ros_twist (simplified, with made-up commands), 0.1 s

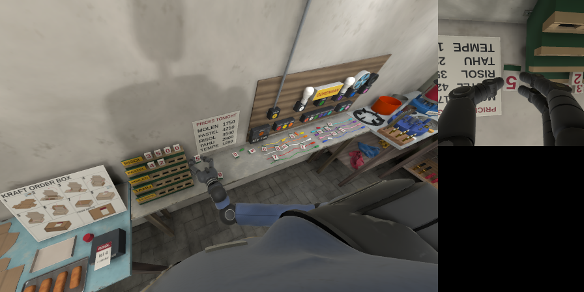R 642 -98 182, 98 11 -18, -11 99 6, 28, tips 0 -25 175, 15 26 177, -15 25 177. Base. Head -21 49. Camera 126 -34 884, 61 -23 -75, -36 -93 0

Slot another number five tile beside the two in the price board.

twist: {linear: {x: 0.022, y: 0.241, z: 0.053}, angular: {x: 0.01, y: -0.34, z: -0.13}}
gripper: {position: 0.013}
thumb: {thumb_x: 0.000, thumb_y: 0.000, thumb_z: 0.000}
index: {index_x: 0.000, index_y: 0.000, index_z: 0.000}
middle: {middle_x: 0.000, middle_y: 0.000, middle_z: 0.000}
cmd_vel: {linear: {x: 0.000, y: 0.000}, angular: {z: 0.00}}
head: {pan: 0.00, tilt: 0.00}
